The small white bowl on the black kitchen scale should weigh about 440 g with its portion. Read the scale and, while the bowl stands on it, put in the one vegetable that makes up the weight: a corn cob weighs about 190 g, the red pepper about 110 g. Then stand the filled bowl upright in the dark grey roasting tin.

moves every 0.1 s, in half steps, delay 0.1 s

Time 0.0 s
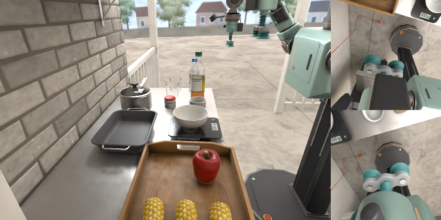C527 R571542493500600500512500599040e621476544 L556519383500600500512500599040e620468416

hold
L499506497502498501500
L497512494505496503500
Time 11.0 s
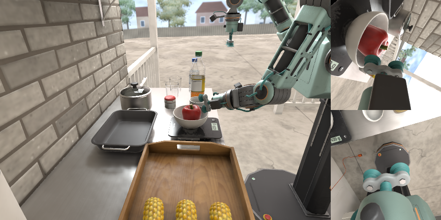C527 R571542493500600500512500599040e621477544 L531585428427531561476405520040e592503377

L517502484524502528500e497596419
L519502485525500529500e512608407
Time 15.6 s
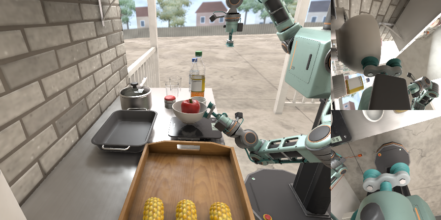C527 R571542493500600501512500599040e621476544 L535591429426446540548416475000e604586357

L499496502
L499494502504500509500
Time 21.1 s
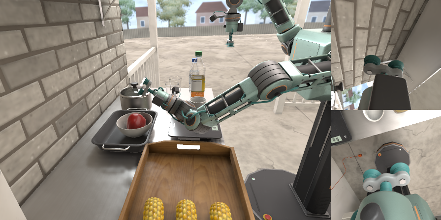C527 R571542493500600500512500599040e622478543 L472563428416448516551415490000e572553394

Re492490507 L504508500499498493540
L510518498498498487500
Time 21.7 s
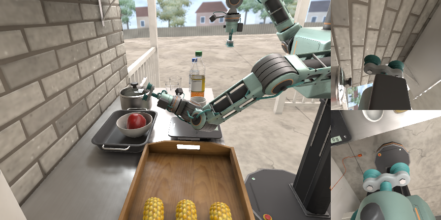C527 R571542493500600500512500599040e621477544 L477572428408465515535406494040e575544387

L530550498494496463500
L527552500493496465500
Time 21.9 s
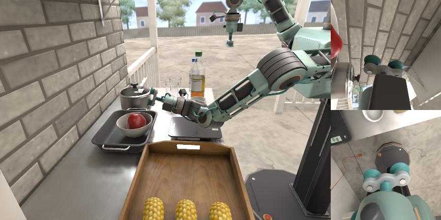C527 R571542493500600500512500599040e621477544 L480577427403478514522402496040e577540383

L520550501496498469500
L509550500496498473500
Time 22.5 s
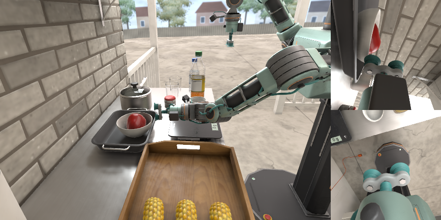C527 R571542493500600500512500599040e621477544 L481593428401505512495400501040e578541380

L481506501499500497500
L483502502
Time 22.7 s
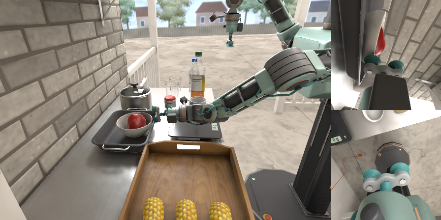C527 R571542493500600500512500599040e621477544 L479595428401506512494400501040e577542381

L482500504
L480500503
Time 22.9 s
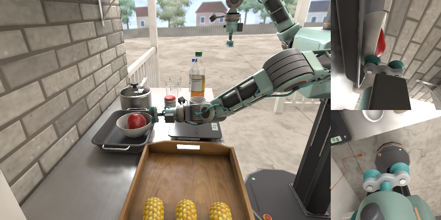C527 R571542493500600501512500599040e621477544 L477595428401507512493400501040e577543382

L480498503
L478498502
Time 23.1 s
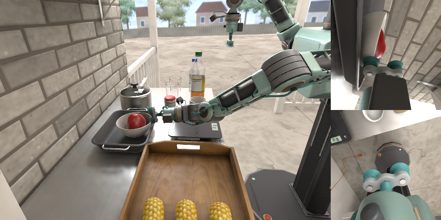C527 R571542493500600501512500599040e621477544 L475595428401507512493400501040e576544383

L479500501
L483500502
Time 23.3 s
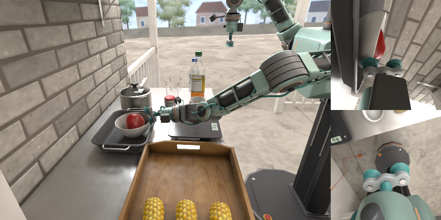C527 R571542493500600501512500599040e621477544 L473595429401507512493400501040e575545384

L487498502
L492498503
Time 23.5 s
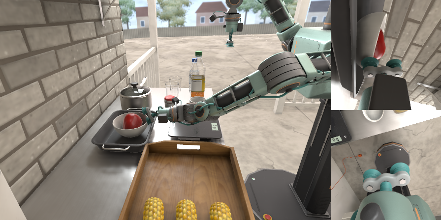C527 R571542493500600501512500599040e621477544 L471595429401507512493400501040e575545386

hold
hold
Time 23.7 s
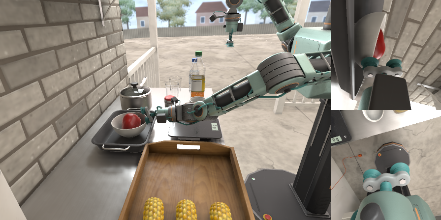C527 R571542493500600500512500599040e621477544 L470595429401507512493400501040e575545386

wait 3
L498500499
hold
hold
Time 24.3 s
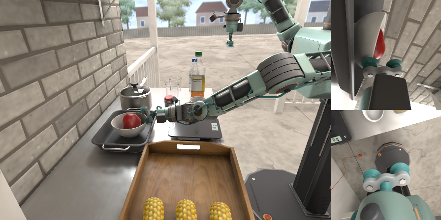C527 R571542493500600500512500599040e621477544 L470595429401507512493400501040e575545386

L504500500
L514498498
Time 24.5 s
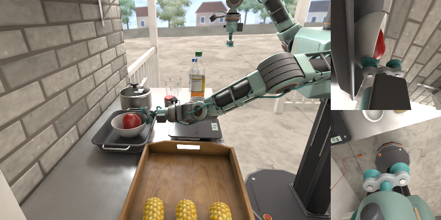C527 R571542493500600500512500599040e621477544 L470595429401507512493400501040e575545386

L524496497
L534492495
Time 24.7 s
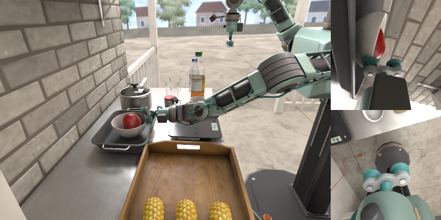C527 R571542493500600500512500599040e621477544 L472595429401507512493400501040e576544384

L539476495
L536458496
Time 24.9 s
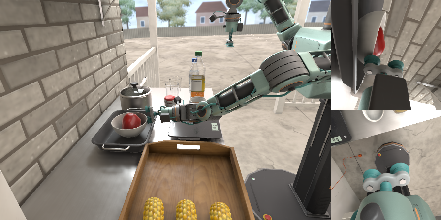C527 R571542493500600500512500599040e621477544 L477594428401507512493400501040e577541381

L535438498
L533422497
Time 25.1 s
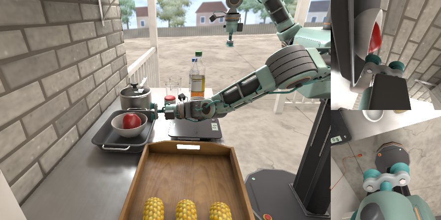C527 R571542493500600500512500599040e621477544 L480588428401507512493400501040e580536377

L531416496
L529422497
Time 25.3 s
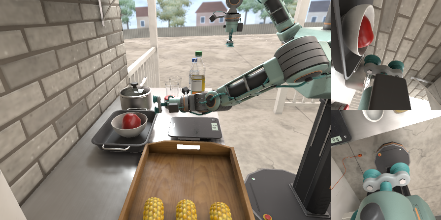C527 R571542493500600500512500599040e621477544 L484579427401507512493400501040e583530372

L522442498
L512464499
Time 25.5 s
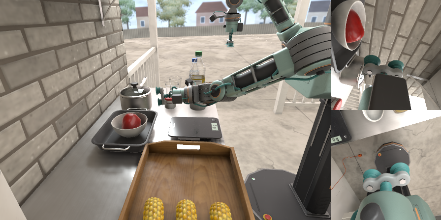C527 R571542493500600500512500599040e621477544 L487571427401507512493400501040e586526369

L504482500
hold
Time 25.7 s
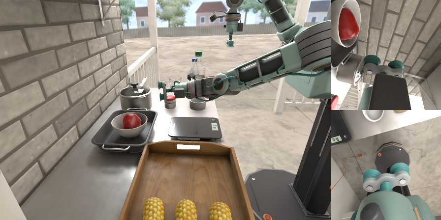C527 R571542493500600500512500599040e621477544 L488568427401507512493400501040e587525369

hold
hold
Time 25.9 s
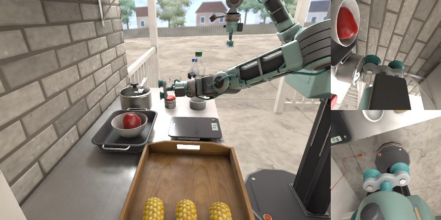C527 R571542493500600500512500599040e621477544 L488568427401507512493400501040e587525369

hold
hold
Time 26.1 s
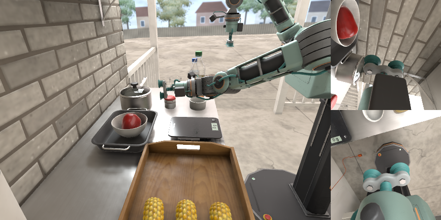C527 R571542493500600500512500599040e621477544 L489568427401507512493400501040e587525369

hold
hold
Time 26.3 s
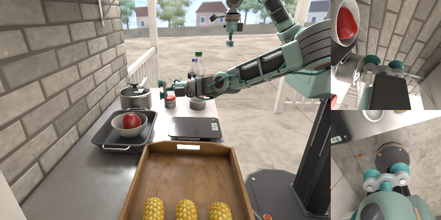C527 R571542493500600500512500599040e621477544 L489568427401507512493400501040e587525369

hold
hold
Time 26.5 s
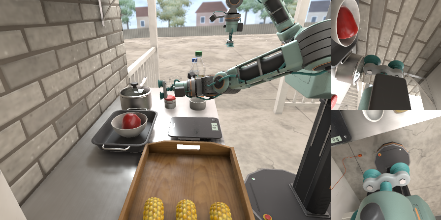C527 R571542493500600500512500599040e621477544 L488568427401507512493400501040e587525369

done
